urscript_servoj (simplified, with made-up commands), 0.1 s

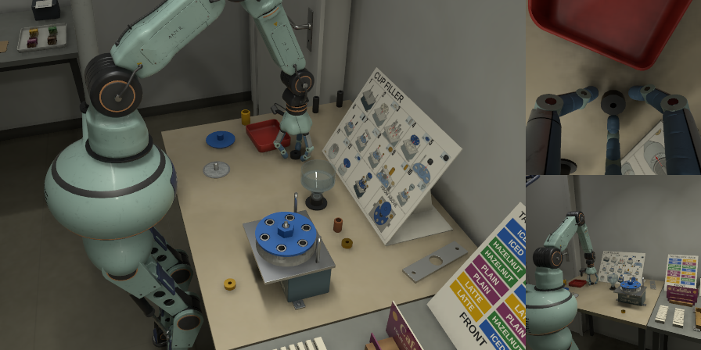R joints -6 44 107 -2 23 10, 468 50 816, 1 0 -100, 100 -5 1, 46, tips 0 -31 146, 27 16 147, -27 15 147. Torso joints 307. Base. Camera 25 -1126 1727, 22 75 -62, 96 -29 -2
servoj([-0.1017, 0.7719, 1.8659, -0.0262, 0.4041, 0.1733])
rq_move(172)
set_thumb([0.000, -0.031, 0.146])
set_index([0.027, 0.016, 0.147])
set_middle([-0.027, 0.015, 0.147])
set_torso([0.307])
set_base([0.000, 0.000, 0.0000])

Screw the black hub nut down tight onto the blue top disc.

servoj([-0.1015, 0.7717, 1.8666, -0.0263, 0.4037, 0.1752])
rq_move(180)
set_thumb([0.000, -0.025, 0.146])
set_index([0.022, 0.013, 0.147])
set_middle([-0.022, 0.012, 0.146])
